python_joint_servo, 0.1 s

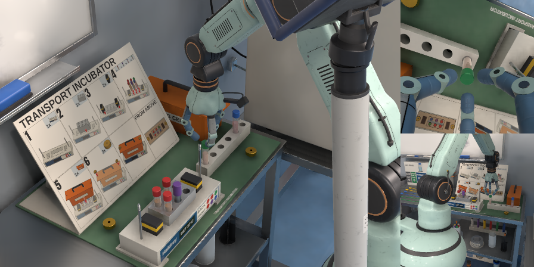R joints 6 24 103 1 44 -98, 466 -54 906, 0 0 -100, -1 100 0, 30, tips 0 -23 147, 20 11 146, -20 12 147. Torso joints 243. Base. Camera -389 910 1884, 54 -59 -60, -74 -67 0
arm.servo_j([0.111, 0.414, 1.802, 0.021, 0.764, -1.703])
arm.gripper.move(0.030)
arm.move_thumb(0.000, -0.023, 0.147)
arm.move_index(0.020, 0.011, 0.146)
arm.move_middle(-0.020, 0.012, 0.147)
torso.move(0.243)
base.move(0.000, 0.000, 0.000)

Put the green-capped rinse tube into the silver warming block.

arm.servo_j([0.110, 0.441, 1.812, 0.022, 0.724, -1.703])
arm.move_thumb(0.000, -0.022, 0.146)
arm.move_index(0.019, 0.012, 0.146)
arm.move_middle(-0.019, 0.011, 0.147)
